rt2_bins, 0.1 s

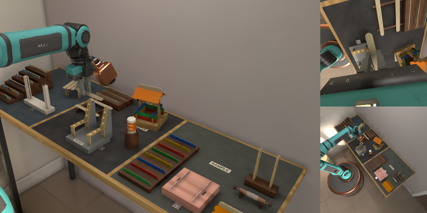R 483 158 174, 11 2 -99, 98 13 12, 17. Camera -119 -835 735, 63 61 -48, 71 -70 4

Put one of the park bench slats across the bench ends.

0 119 117 120 127 125 128 254
